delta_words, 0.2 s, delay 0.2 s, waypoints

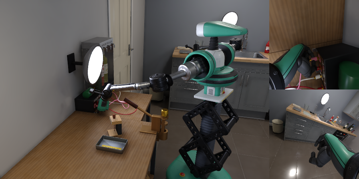R 620 520 2157, -2 93 35, 60 -27 75, 12, tips 17 28 106, 17 66 107, 7 43 74, -10 40 66, -21 39 59. L -250 678 1392, -37 41 83, 6 -88 47, 0, tips 15 -37 105, 18 -59 108, 6 -45 63, -10 -43 56, -22 -42 51. Base. Camera 720, 1 37 93, 100 -2 0

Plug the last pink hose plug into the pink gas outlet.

R left 2 down 1 away 1 tipaway 0 open 1t500500500i500500500m500500499r500500500l500500500 L left 15 up 5 away 6 ccw 1 tipright 1 open 1t507474480i507529476m500500500r500500500l500499500 B500500500
